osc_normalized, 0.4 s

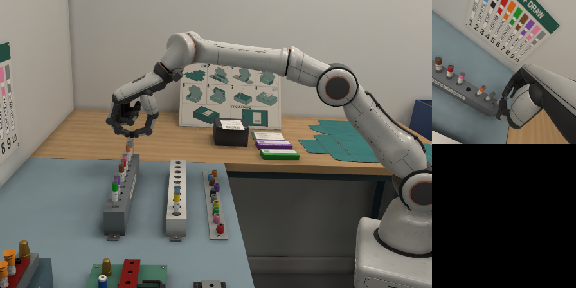R 844 167 119, 4 1 -100, 92 39 4, 0, tips 24 50 155, 26 80 157, 9 62 104, -14 57 93, -30 56 84. Camera 268 1184 514, 29 -90 -33, -95 -32 6

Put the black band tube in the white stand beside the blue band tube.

[-0.241, 0.095, 0.187, -0.024, 0.058, -0.001, 1.00, 0.002, 0.028, -0.013, 0.002, -0.022, -0.012, 0.001, 0.001, -0.034, 0.005, -0.005, -0.035, 0.003, 0.009, -0.025]
